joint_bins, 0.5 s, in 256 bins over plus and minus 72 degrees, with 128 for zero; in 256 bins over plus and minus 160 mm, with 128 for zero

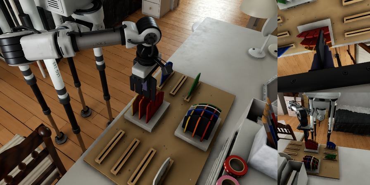R joints 86 109 -73 124 116 -91 44, 587 -115 238, 0 3 -100, -5 -100 -3, 4. Torso joints 565. Base. Camera 828 -584 773, -34 59 -73, 86 51 1

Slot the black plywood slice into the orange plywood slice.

128 125 121 131 122 133 129 0 128 128 128 128
